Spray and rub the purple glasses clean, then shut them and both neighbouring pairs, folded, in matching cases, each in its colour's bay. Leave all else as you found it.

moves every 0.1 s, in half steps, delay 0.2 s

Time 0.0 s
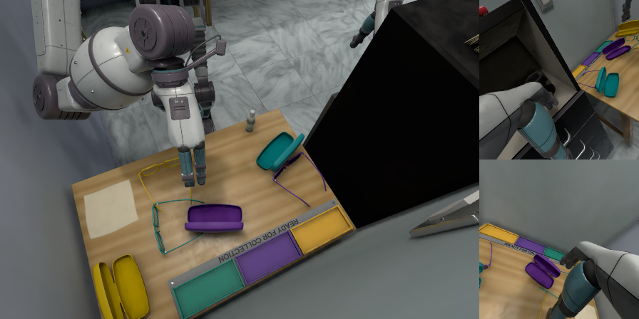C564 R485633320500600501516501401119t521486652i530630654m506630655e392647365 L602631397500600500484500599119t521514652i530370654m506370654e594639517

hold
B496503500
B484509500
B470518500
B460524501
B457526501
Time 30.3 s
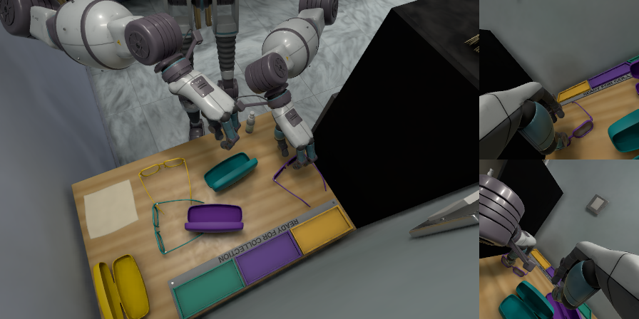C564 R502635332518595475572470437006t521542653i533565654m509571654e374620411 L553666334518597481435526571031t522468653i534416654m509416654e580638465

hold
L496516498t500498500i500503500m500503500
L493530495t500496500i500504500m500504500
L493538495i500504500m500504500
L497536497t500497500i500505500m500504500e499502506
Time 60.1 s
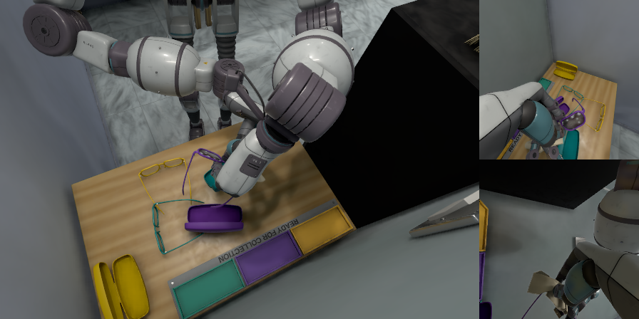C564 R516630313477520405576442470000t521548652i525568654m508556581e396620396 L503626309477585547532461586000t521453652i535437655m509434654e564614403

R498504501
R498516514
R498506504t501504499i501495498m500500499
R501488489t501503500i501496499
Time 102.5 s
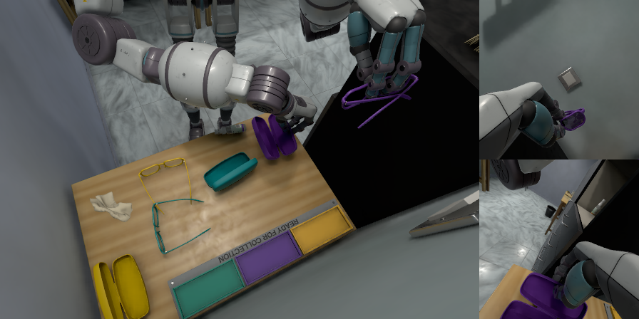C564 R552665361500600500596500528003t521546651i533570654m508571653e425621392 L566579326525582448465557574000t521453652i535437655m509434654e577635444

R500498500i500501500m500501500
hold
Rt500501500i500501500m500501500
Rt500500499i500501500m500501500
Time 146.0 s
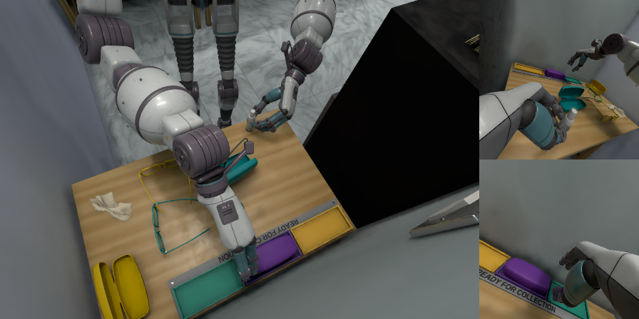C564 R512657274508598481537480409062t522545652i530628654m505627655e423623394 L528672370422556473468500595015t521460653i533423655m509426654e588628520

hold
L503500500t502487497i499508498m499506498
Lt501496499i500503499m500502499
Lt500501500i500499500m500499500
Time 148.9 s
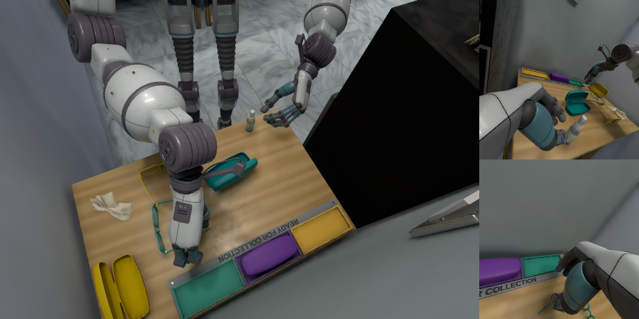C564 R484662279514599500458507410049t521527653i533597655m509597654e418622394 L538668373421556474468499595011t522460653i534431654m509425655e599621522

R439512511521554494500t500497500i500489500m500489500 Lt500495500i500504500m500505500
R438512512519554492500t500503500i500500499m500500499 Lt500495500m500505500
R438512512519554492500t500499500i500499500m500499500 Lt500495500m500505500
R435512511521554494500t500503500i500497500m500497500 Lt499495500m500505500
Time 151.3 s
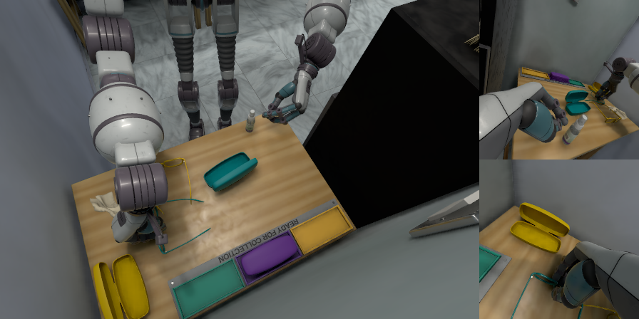C564 R457678284531595510410533470009t522543653i534572655m509571654e425624395 L538668373421556474468499595000t522437647i536436654m507441651e599621522

Rt499504500i500495500m500495500 Lm500493503
Rt500501500i500498500m500499500 Lt497512503m500493504
Rt501509497i499497498m499496497 Li501498501
Rt502518494i498494497m499493496 Lt497512503m499492504
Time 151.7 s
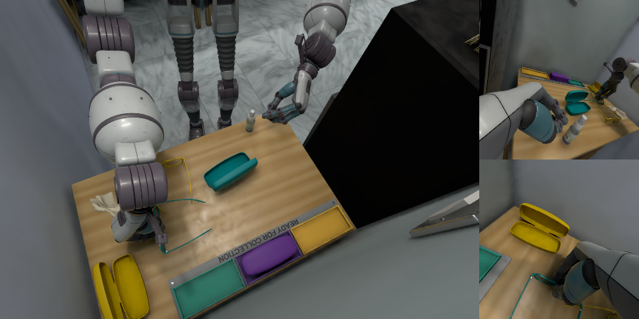C564 R457678284531595510410532470002t521545654i534567655m509567655e425624395 L538668373421556474468499595000t523440647i536435655m507441651e599621522

Rt503523491i498490496m499490494 Lt497510502
Rt502521492 Li499501500
Rt502521492i498489496m499489495 Lt501488496i497508497m500506497
Lt503473489i495515493m500514492
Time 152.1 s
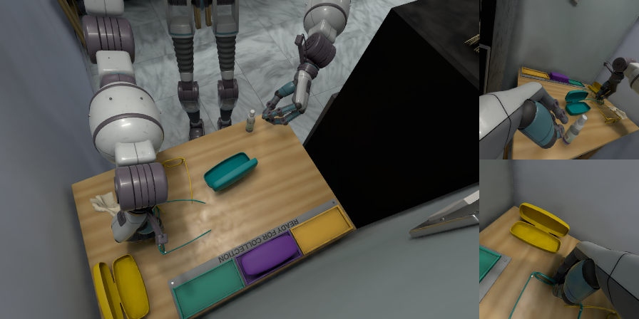C564 R457678284531595510410532470000t522548653i534567654m509567654e425624395 L538668373421556474468499595000t520451650i537433656m506433655e599621522

R500496500 L500496500t500509503i500492501m502493501
R500478500 L499474496501498502500i501487502m502490502
R500454500 L497448493503496503500i500491501
R500430500499498498500 L493416488505492503500t500506502i499497500
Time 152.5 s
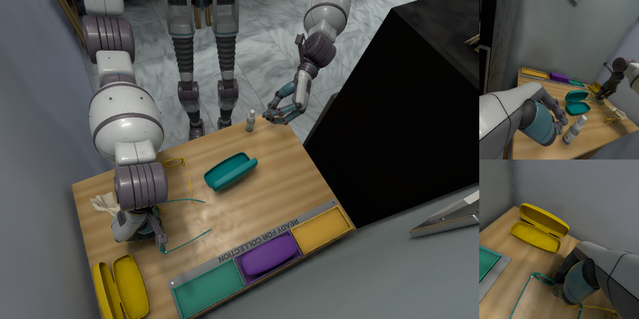C564 R457675284531595510410532470000t522548653i534567654m510567654e425624395 L538664372421555473467498594004t520454651i536429655m507430655e598621523

R503418503496496498500e481492492 L492396481507490505500t500501501i499500500m501500500
R508404509490494498500e450488489 L488388469508488507500
R515398516485488497500e426486491 L483392457509486508500i499501500
R524398524477480493500e430496505 L477400446513484510500t501499500
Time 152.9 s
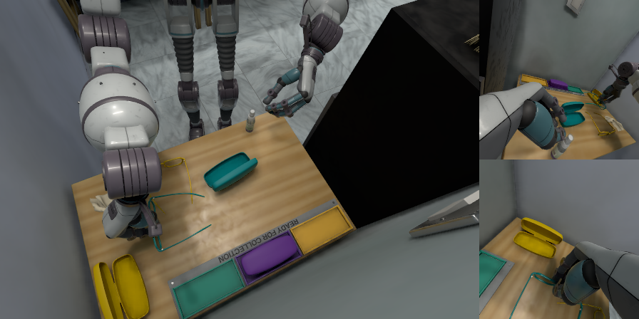C564 R458659285532595506411532467000t522548653i534567654m510567654e420622394 L536645369421554470461493592008t520457653i535428655m508428655e589627522

R531402529471476490500e446510523 L474406436513482510500
R536414532466472489500 L471414423514480512500t501498500i499501499m501501499
R540432534461468490500 L468424415514478512500
R542452536460466489500e461538563 L464436408516478513500t500499501
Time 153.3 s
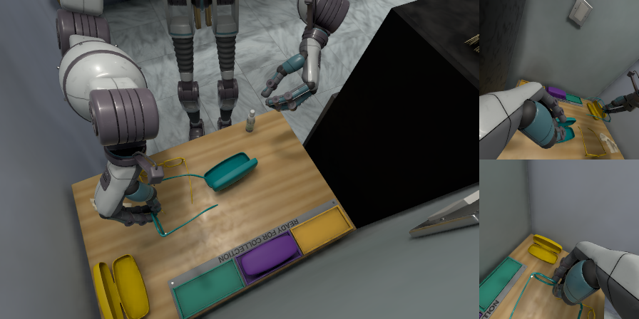C564 R465636291537592489422525443000t522548653i534567654m510567654e407624397 L530623353421550464448479583005t521455653i533430655m509429654e577639502

R539464535459468487500e464542573 L461446403516476513500
R538478534459468487500 L458458397517474515500
R536486532459470487500 L456468394517474515500e457498360
R531496529467474488500 L455482393518474513500e484482369
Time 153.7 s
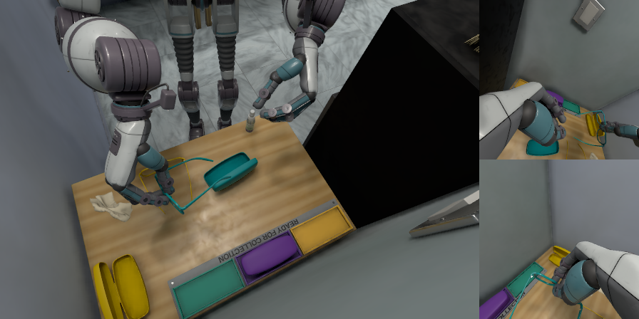C564 R473629296546585475437512424000t522548653i534567654m510567654e399631411 L524613334423546457439465571005t521455654i533430654m509430654e561646472

R524500524475482492500 L460494393520472515500e495474376
R516502513486490496500 L460510396521470516500e501468386
L462528402521468516500e508466401
L473536425516472513500e494476433
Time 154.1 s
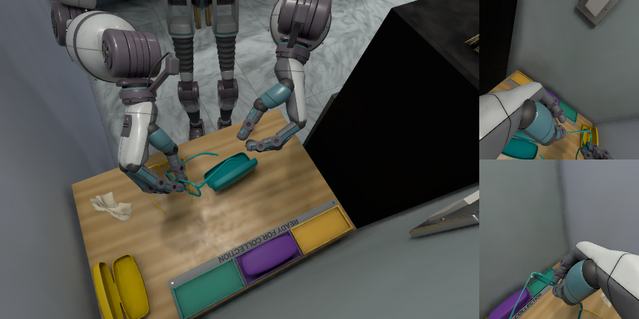C564 R479628301554577467448500415000t522548653i534567654m510567654e393634421 L513612309428544447431446549005t521455654i533430654m509430654e559641445

L481540454513480510500e491488463
L491528482508490507500e496494485
R501496502
hold
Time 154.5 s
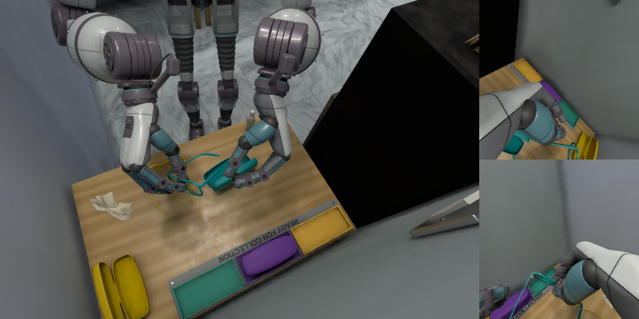C564 R478628300555577467448500414000t522548653i534567654m510567654e393634421 L510618299431544442430438536005t521455654i533430654m509430654e559637435

hold
hold
Rm498488494
hold
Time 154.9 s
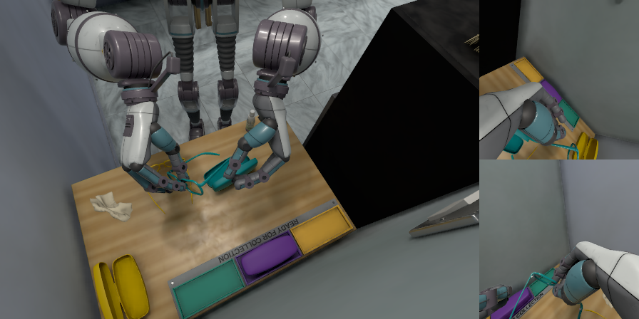C564 R479628300555577467448500414000t522548653i534567654m509567654e393634421 L510618300431544442430438536005t521455654i533430654m509430654e559637435

hold
L491510515500496497500
L480522529502494496500e509506521
L468530534e525502521
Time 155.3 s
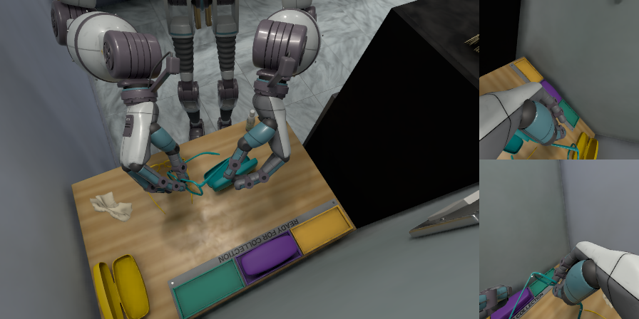C564 R479628300555577467448500414000t522547653i534567654m508566654e393634421 L509620302433545441429439534005t521455654i533430654m509430654e558638436

L464530526e515504519
L459534515500500500500e488510514
L455530505e475510507
L458518498e478504498
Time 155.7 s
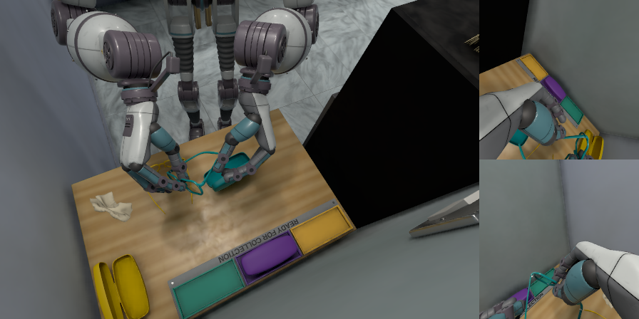C564 R479628301555577467448500414000t522548653i534567654m508566654e393634421 L502626306434545440428439533005t521455654i533430654m509430654e560639440

L466514496e497496493
L492516506e517496505
L522520521e529502526
L550530539e543508553
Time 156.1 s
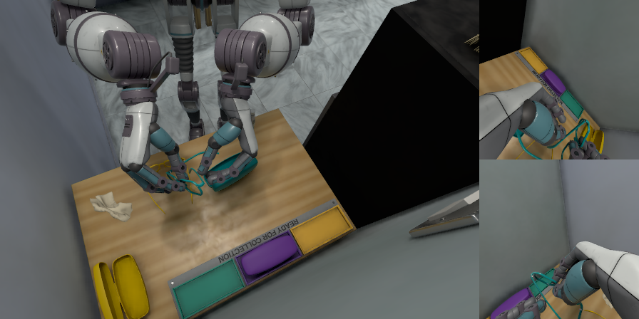C564 R478628300555577467448500414000t522548653i534567654m508566654e393634421 L496629306434545440428439533005t521455654i533430654m509430654e559639440

L567536554e555508571
L567544561e557506583
L557552562e550504588
L544564564e540502591
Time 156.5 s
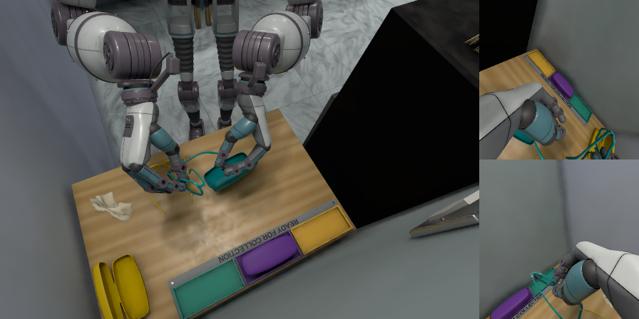C564 R479628301555577467448500414000t522548653i534567654m508566654e393634421 L510638318434545440428439533005t521455654i533430654m509430654e569641454

L535570562e532502590
L511568555e513504577
L485564543e491508556
L449554520e462516526
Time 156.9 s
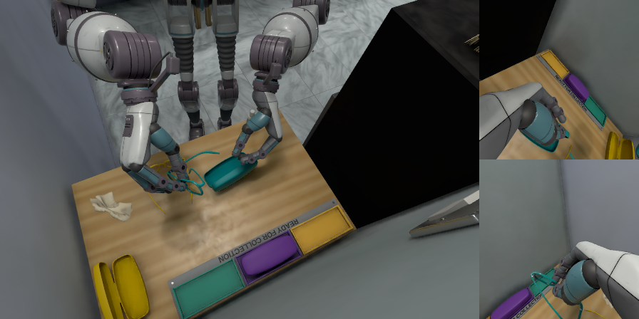C564 R479628301555577467448500414000t522548653i534567654m508566654e393634421 L515651329434545440428439534005t521455654i533430654m509430654e575641472

L420538500e438522496
L415508484e433520472
L427482474e442512457
L439464469e450508451
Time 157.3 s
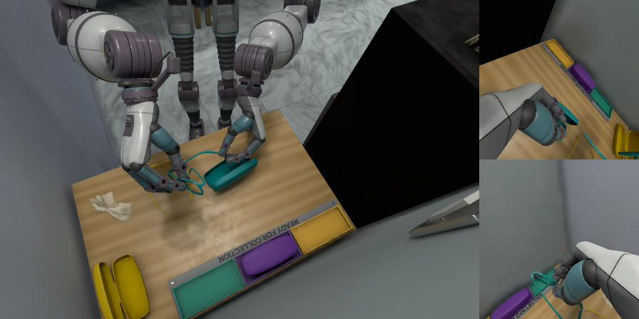C564 R478628300555577467448500414000t522548653i534567654m508566654e393634421 L500658330434545440428439534005t521455654i533430654m509430654e565645473

L445462470e457504447
L445462473e474498442
L448456470e479494439
L466458471e496488441
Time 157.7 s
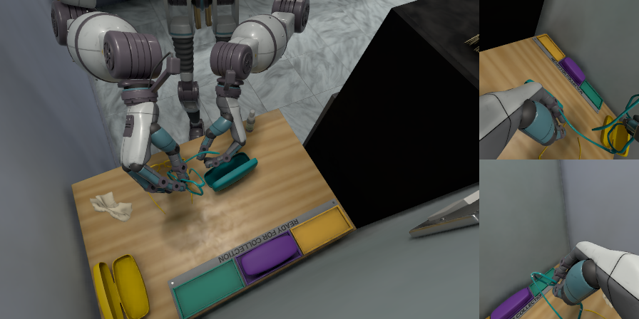C564 R479628301555577467448500414000t522548653i534567654m508566654e393634421 L488650323434545440428439533005t521455654i533430654m509430654e556646462

L487462474e505488449
L511462473
L524462473
L523462468
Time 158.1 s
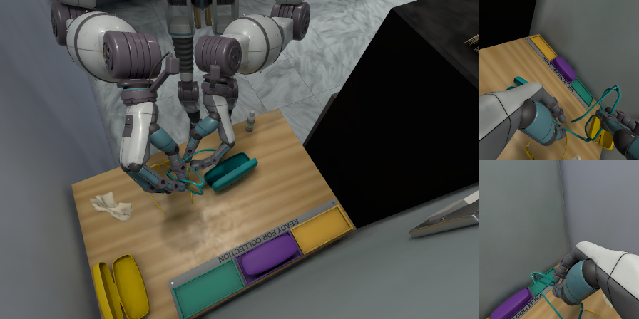C564 R479628300555577467448500414000t522548653i534567654m508566654e393634421 L486642318434545440428439533005t519455654i533430654m509430654e556644452

L517464463t505499499
L510470464t511497500e500488462
Rt499519492i497488495 L506476467t516496500e499488467
L505486481t518492500e495494481
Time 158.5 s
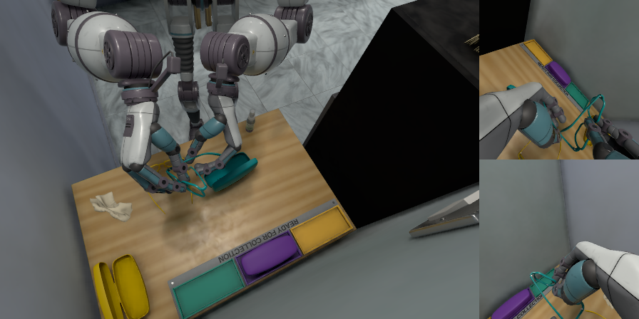C564 R479628300555576467448500414000t524550652i534567655m508566655e393634420 L488635311433546441428440535011t509461653i534429654m509430654e557641444

L508492494t519490499
L514502512t512491498
Rt500517494i498492497m500494497 L523500522t501498499
L528498529t497500500
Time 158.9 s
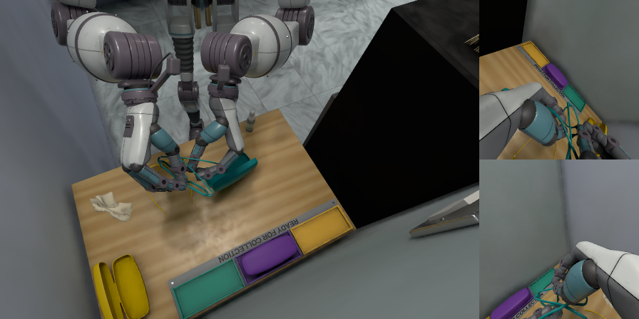C564 R479628301555577467448500414000t523553651i533565653m508559651e393634421 L490634311434545440428440534001t529451652i533429654m509430654e557641443

Rm500498499 L527500527t493503501
Rt502515494i498490496m500497499 L515500516t495500500i500501500m500501500
Lt496502500i501500500m500500501
Ri497489496 L499498498
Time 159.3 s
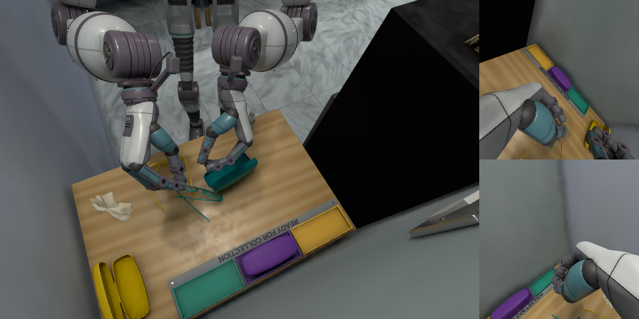C564 R479628301555577467448500414000t524555651i534566654m508558651e393634421 L495634316434545440428439533002t523453653i533430654m509430654e561641448

Rt500516493 Lt499502501m500499500
hold
Rm499496498 Li499500500
R500500500t499508496i499493497m499500500
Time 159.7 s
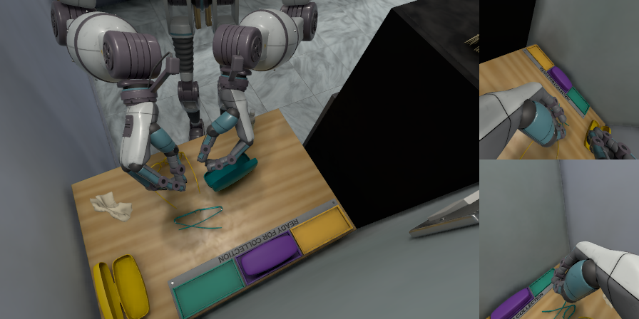C564 R479628301555577467448500414000t524555651i533566654m509557651e393634421 L495634316434545440428439533005t522455653i534429654m509429654e561641448

Rt498501499i500496499m499504502
R499506498501498502500t498498500i500499500m500506503 Lt500502500i500498500m500498500
R498518494505490506500t498493501i500505501m500511504 Lt500504500i500495500m500496500
R497532490510482512500t497484501i501513501m500517503 Lt500504500
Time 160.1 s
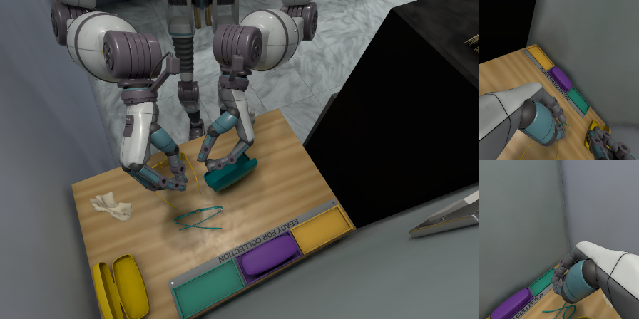C564 R479629300555577468449500414000t523553651i534566655m508560652e393634421 L495634316434545440428439533007t522456653i533428654m509428654e561641448

R497548484512472518500t498481501i500516500m500516501
R495560481515464521500t499486501i500512500m500515501
R495566481518458522500m501509501
R492566481518456522500
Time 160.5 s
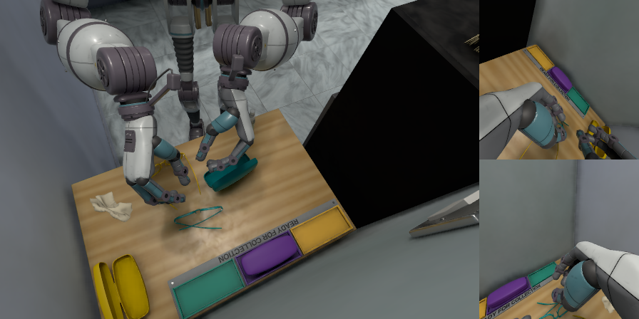C564 R478640298548587487469503405027t521534653i534582655m508581655e387629414 L495634316434545440428439533014t521459653i533424654m509425654e561641448

R493570482515454519500
R495574481513454516500t500501500
R495578481512454511500i499499499m500499499
R492574481509456508500
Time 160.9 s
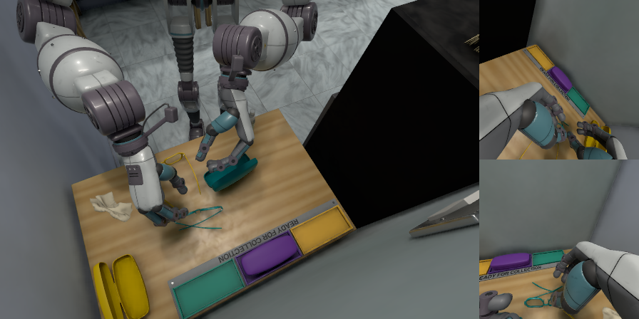C564 R476656295536593511501512401030t521533653i534583655m509583655e383621404 L495634316434545440428439533014t521459653i533424654m509425654e561641448

R493560485505464503500e502476470
R497542490503476500500
R498520494500488500500
hold
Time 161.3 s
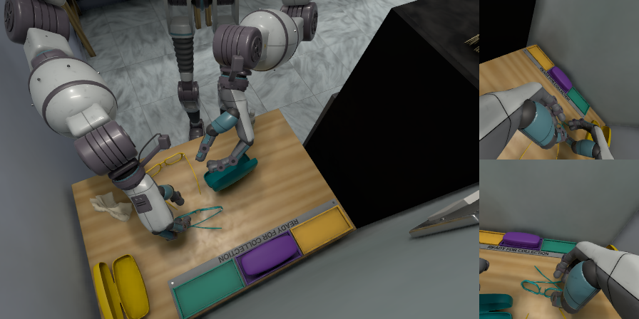C564 R475667293529593523524516404028t521533653i534582654m509582654e383616398 L495634315434545440428439533014t521459653i533424654m509425654e561641448

R500500500
hold
hold
hold
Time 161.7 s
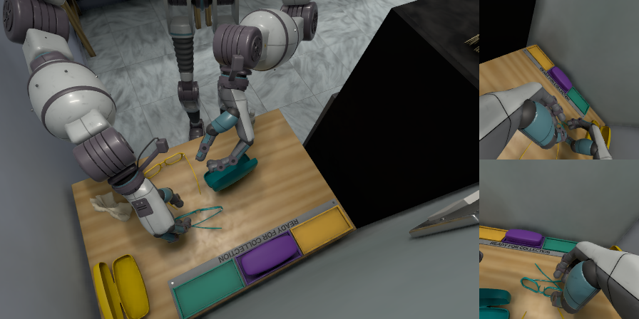C564 R475668293529593523524516404028t521533653i534582654m509582654e384616398 L495634316434545440428439533014t521459653i533424654m509425654e561641448

R501512502t500501500i500499500m500498500
R503528503500498500500t500504500i500496500m500496500
R504536505m500496500
R501534502t500503500i500496500m500496500
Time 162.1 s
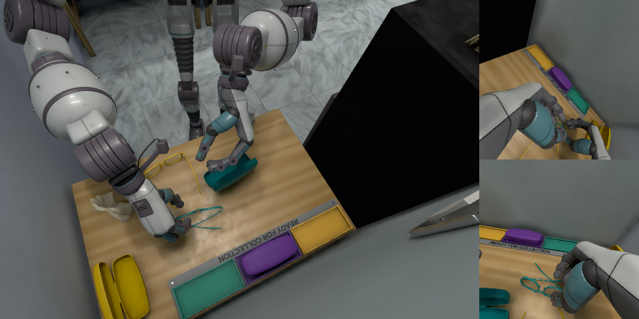C564 R475672293529593523525516405023t521536653i534580654m509579654e384616398 L495634316434545440428439533014t521459653i533424654m509425654e561641448

R500530500t500503500i500496500m501496500
R500528500i500496500m501496500
R501518502t500503500i500496500m500496500
Rt500503500i500496500m500495500
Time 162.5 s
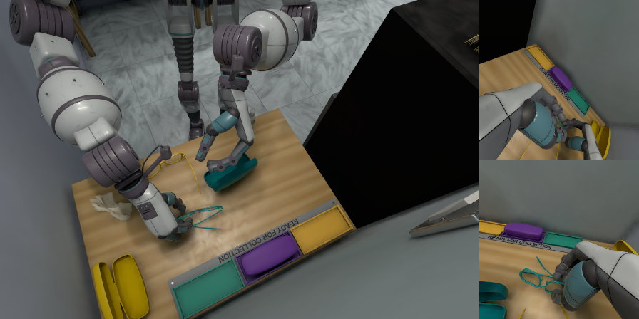C564 R475677293529593523525516405016t521539653i534575654m509575654e386618399 L495634316434545440428439533014t521459653i533424654m509425654e561641448

Rt500503500i500496500m500495500
Rt500503500i500496500m500495500
Rt500503500i500495500m500495500
Rt500503500i500495500m500495500
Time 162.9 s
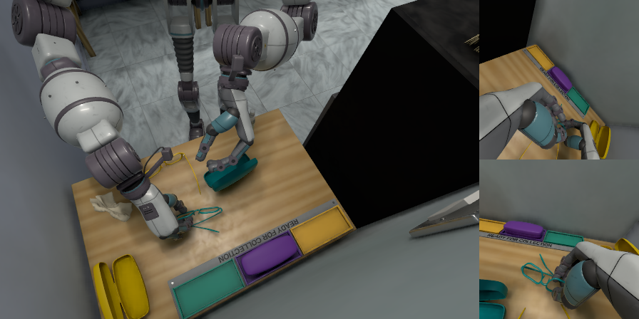C564 R475678294529593523525516405007t521542653i534570654m509569654e386618399 L495634316434545440428439533014t521459653i533424654m509425654e561641448

Rt500504500i500495500
Rt500503499i500499499m499499499
Rt501510497i499497498m499497498
Rt502516494i498494497m499494496
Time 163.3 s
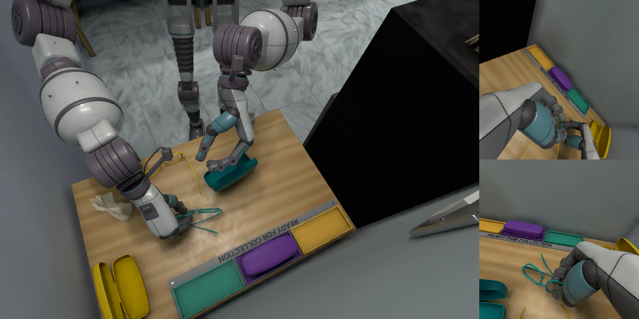C564 R475678294529593523525516405002t521544653i534566655m509565655e386618399 L495634316434545440428439533014t521459653i533424654m509425654e561641448

Ri498493497m499493496
Rt502515495i498492497m499492496
R500498500
R500496500m500493497
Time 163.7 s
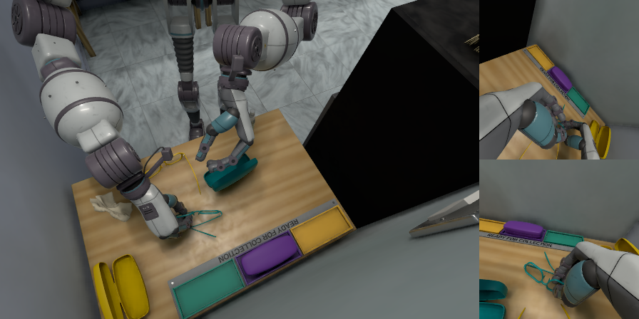C564 R475678294529593523525516405000t521546652i533566654m508565654e386618399 L495634316434545440428439533014t521459653i533424654m509425654e561641448

R500494500
R500484500
R500474500
R500466500
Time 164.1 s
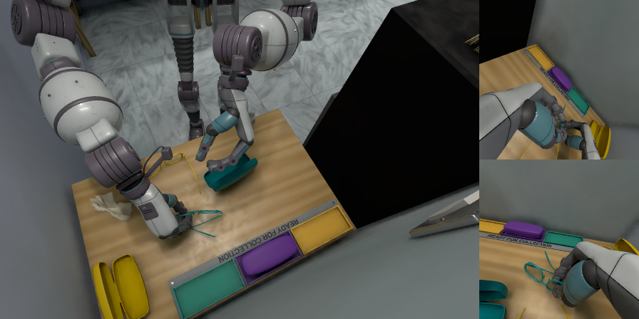C564 R475675294529593523525516404000t521546652i533566654m509565654e386618399 L495634316434545440428439533014t521459653i533424654m509425654e561641448

R500466500
R500466500
R500470500
R500482500
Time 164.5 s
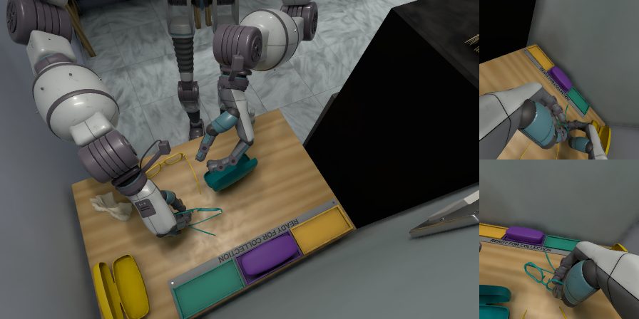C564 R475668294529593523525516404000t521546652i533566654m509565654e384616398 L495634316434545440428439533014t521459653i533424654m509425654e561641448

hold
hold
L500494513501512494500
L499484527500526490500e552484494
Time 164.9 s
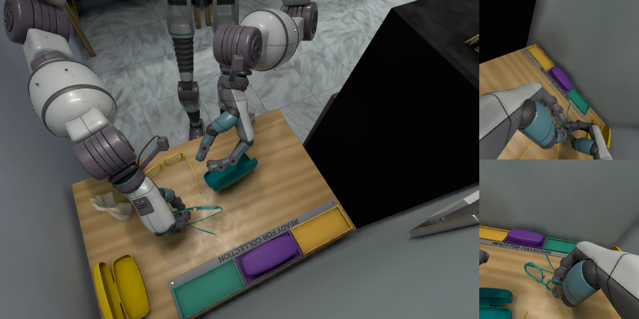C564 R475667294529593523525516405000t521546652i533566654m509565654e384616398 L494634316434545440428440534014t521459653i533424654m509425654e561641448

L500476541500540484500e578472491
L499474550499550480500e588464488
L498474548496554480500e592456487
L500478544495556481500
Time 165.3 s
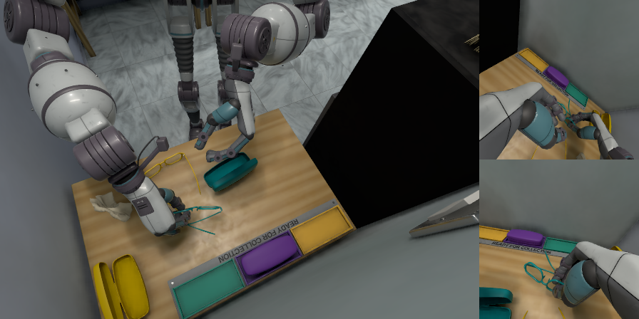C564 R475667293529593523525516404000t521546652i533566654m509565654e384616398 L493629325425554461434449555014t521459653i533424654m509425654e575636447

L501480540491558482500
R501498502 L502482537489556483500
R507488515505498491500 L503484536487556484500
R514476533511496481500 L504484533483556485500
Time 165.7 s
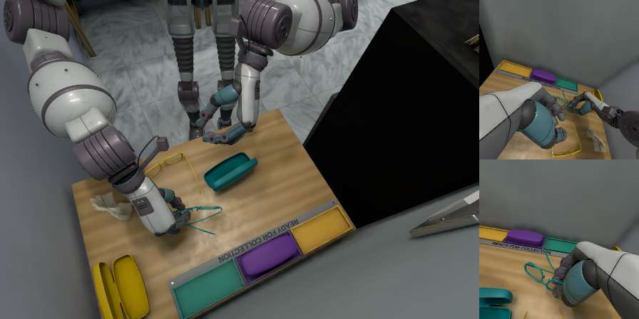C564 R475667294529593523525516405000t521546652i533566654m509565654e384616398 L493626334423562484452460578014t521459653i533424654m509425654e592627444

R521464552516496469500 L504486530479554486500
R530456566520494458500 L504488530477554488500
R532452572522494454500 L505488529476552489500e559448496
R530454566523494456500t501515495 L504488525476548489500
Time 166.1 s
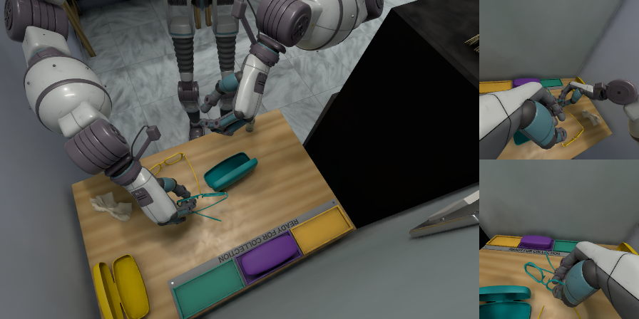C564 R481659304546582533532520407000t521546652i533566654m509565654e381619403 L494623341429570504483477596014t521459653i533424654m509425654e605617443

R520472541515496470500e493512523 L504494515485530494500
R508488514 L504498505494512499500
hold
hold
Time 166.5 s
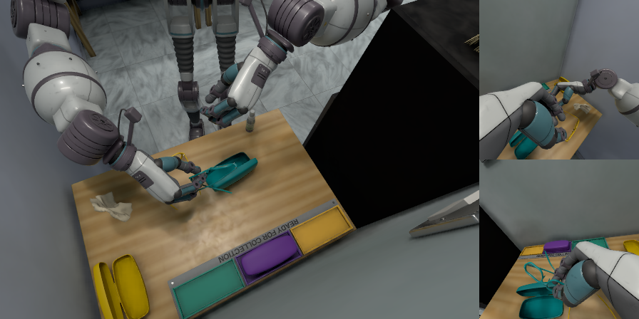C564 R486652314561567542539521410000t521546652i533566654m509565654e379621409 L495622345435575511505489599014t521459653i533424654m509425654e612610443

R500500500502498499500
hold
R507490515505498491500 L499498506492510496500
R522474544513496472500 L503494516478528492500
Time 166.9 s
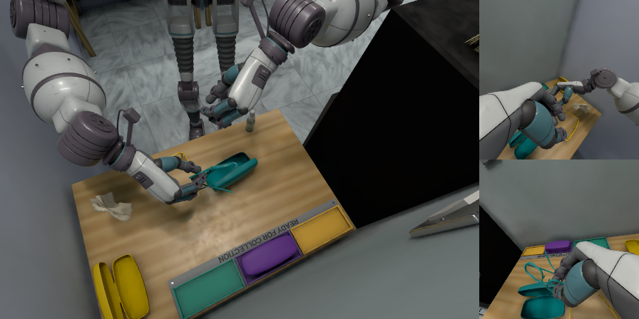C564 R486652314562566543540522411000t521546652i533566654m509565654e379621408 L495622345435575512505489599014t521459653i533424654m509425654e612610443

R531460565520494458500 L506492523467540491500
R536456574524494453500 L509490527462544492500
R538454572525494451500 L509492527462544492500
R538456572525492451500 L509492524461542493500
